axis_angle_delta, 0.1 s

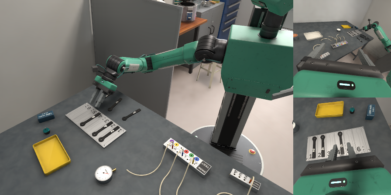R 469 -690 81, 66 -26 -70, -37 -93 0, 32. L 450 56 261, 41 -87 -29, -90 -44 5, 110. Base. Camera 1104 -200 721, -74 -27 -62, -34 94 0

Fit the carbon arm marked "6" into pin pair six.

right position: 0.0 0.0 -0.5; rotation: -0.22 0.98 0.00 0.5
left rotation: -0.63 -0.77 0.02 0.1
base: 0.0 0.0 0.0
